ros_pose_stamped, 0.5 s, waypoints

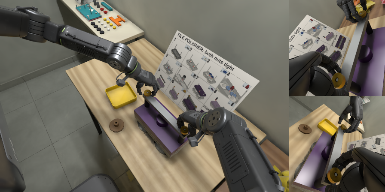R 500 -101 169, -5 -3 -100, 24 97 -4, 36, tips 12 15 104, 20 63 105, 5 64 105, -8 34 54, -18 33 48. L 496 114 169, -1 1 -100, -79 61 1, 36, tips 13 -15 104, 20 -64 105, 5 -64 105, -8 -34 52, -18 -33 48. Base. Camera 213 -239 724, 38 49 -79, 80 -60 0
right_pose: {position: {x: 0.4998, y: -0.1014, z: 0.1689}, orientation: {x: -0.119, y: -0.992, z: 0.019, w: 0.022}}
right_gripper: {position: 0.0357}
right_thumb: {thumb_x: 0.0122, thumb_y: 0.0154, thumb_z: 0.1044}
right_index: {index_x: 0.0204, index_y: 0.0631, index_z: 0.1052}
right_middle: {middle_x: 0.0052, middle_y: 0.0644, middle_z: 0.1049}
right_ring: {ring_x: -0.0083, ring_y: 0.0339, ring_z: 0.0538}
right_little: {little_x: -0.0185, little_y: 0.0335, little_z: 0.0480}
left_pose: {position: {x: 0.4961, y: 0.1141, z: 0.1693}, orientation: {x: -0.440, y: 0.898, z: 0.008, w: 0.000}}
left_gripper: {position: 0.0362}
left_thumb: {thumb_x: 0.0126, thumb_y: -0.0150, thumb_z: 0.1044}
left_index: {index_x: 0.0198, index_y: -0.0635, index_z: 0.1055}
left_middle: {middle_x: 0.0050, middle_y: -0.0641, middle_z: 0.1054}
left_ring: {ring_x: -0.0081, ring_y: -0.0339, ring_z: 0.0522}
left_little: {little_x: -0.0183, little_y: -0.0334, little_z: 0.0476}
base: {forward: 0.0000, left: 0.0000, turn_left: 0.000}

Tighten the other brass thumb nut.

right_pose: {position: {x: 0.5004, y: -0.0977, z: 0.1725}, orientation: {x: 0.292, y: -0.956, z: -0.008, w: 0.022}}
right_gripper: {position: 0.0352}
right_thumb: {thumb_x: 0.0123, thumb_y: 0.0154, thumb_z: 0.1044}
right_index: {index_x: 0.0204, index_y: 0.0629, index_z: 0.1052}
right_middle: {middle_x: 0.0052, middle_y: 0.0633, middle_z: 0.1050}
right_ring: {ring_x: -0.0083, ring_y: 0.0341, ring_z: 0.0552}
right_little: {little_x: -0.0183, little_y: 0.0332, little_z: 0.0494}
left_pose: {position: {x: 0.5000, y: 0.1150, z: 0.1717}, orientation: {x: -0.780, y: 0.626, z: -0.009, w: 0.006}}
left_gripper: {position: 0.0360}
left_thumb: {thumb_x: 0.0122, thumb_y: -0.0152, thumb_z: 0.1044}
left_index: {index_x: 0.0198, index_y: -0.0636, index_z: 0.1054}
left_middle: {middle_x: 0.0050, middle_y: -0.0642, middle_z: 0.1054}
left_ring: {ring_x: -0.0080, ring_y: -0.0339, ring_z: 0.0552}
left_little: {little_x: -0.0173, little_y: -0.0323, little_z: 0.0505}
base: {forward: -0.0002, left: 0.0000, turn_left: 0.000}
